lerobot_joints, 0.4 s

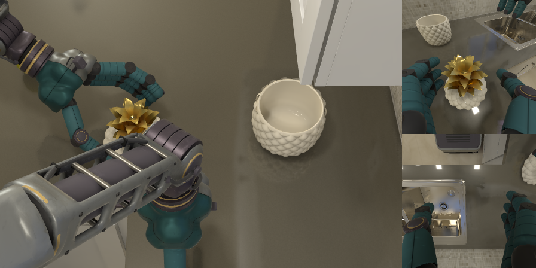R joints -19 51 12 95 -36 51 -36, 641 124 207, 0 0 -100, 0 100 0, 202, tips 0 -119 232, 37 116 235, 0 116 235, -37 116 235. L joints 72 42 8 125 89 47 -96, 521 453 100, 78 -39 -49, -45 -89 -1, 161, tips 0 96 232, 37 -94 234, 0 -94 234, -37 -94 234. Torso joints 281. Camera 681 -280 1296, 1 51 -86, 100 -1 0
{"right_j1.pos": -19.3, "right_j2.pos": 50.8, "right_j3.pos": 11.6, "right_j4.pos": 94.9, "right_j5.pos": -35.6, "right_j6.pos": 50.5, "right_j7.pos": -35.9, "right_grip.pos": 100, "right_thumb_x.pos": 0.0, "right_thumb_y.pos": -119.0, "right_thumb_z.pos": 232.1, "right_index_x.pos": 36.8, "right_index_y.pos": 116.3, "right_index_z.pos": 234.7, "right_middle_x.pos": 0.0, "right_middle_y.pos": 116.3, "right_middle_z.pos": 234.7, "right_ring_x.pos": -36.8, "right_ring_y.pos": 116.3, "right_ring_z.pos": 234.7, "left_j1.pos": 71.5, "left_j2.pos": 41.9, "left_j3.pos": 8.5, "left_j4.pos": 124.9, "left_j5.pos": 89.2, "left_j6.pos": 47.1, "left_j7.pos": -96.1, "left_grip.pos": 80, "left_thumb_x.pos": 0.0, "left_thumb_y.pos": 96.2, "left_thumb_z.pos": 232.0, "left_index_x.pos": 36.8, "left_index_y.pos": -93.5, "left_index_z.pos": 234.3, "left_middle_x.pos": 0.0, "left_middle_y.pos": -93.6, "left_middle_z.pos": 234.3, "left_ring_x.pos": -36.8, "left_ring_y.pos": -93.6, "left_ring_z.pos": 234.3, "t1.pos": 281.5}

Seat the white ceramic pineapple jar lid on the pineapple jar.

{"right_j1.pos": -19.3, "right_j2.pos": 50.9, "right_j3.pos": 11.6, "right_j4.pos": 94.7, "right_j5.pos": -35.5, "right_j6.pos": 50.6, "right_j7.pos": -35.9, "right_grip.pos": 100, "right_thumb_x.pos": 0.0, "right_thumb_y.pos": -119.0, "right_thumb_z.pos": 232.1, "right_index_x.pos": 36.8, "right_index_y.pos": 116.3, "right_index_z.pos": 234.7, "right_middle_x.pos": 0.0, "right_middle_y.pos": 116.3, "right_middle_z.pos": 234.7, "right_ring_x.pos": -36.8, "right_ring_y.pos": 116.3, "right_ring_z.pos": 234.7, "left_j1.pos": 71.3, "left_j2.pos": 42.1, "left_j3.pos": 8.6, "left_j4.pos": 124.9, "left_j5.pos": 90.1, "left_j6.pos": 46.6, "left_j7.pos": -96.7, "left_grip.pos": 80, "left_thumb_x.pos": 0.0, "left_thumb_y.pos": 96.7, "left_thumb_z.pos": 231.9, "left_index_x.pos": 36.9, "left_index_y.pos": -93.6, "left_index_z.pos": 234.2, "left_middle_x.pos": 0.0, "left_middle_y.pos": -94.2, "left_middle_z.pos": 235.1, "left_ring_x.pos": -36.9, "left_ring_y.pos": -93.7, "left_ring_z.pos": 234.2, "t1.pos": 281.5}
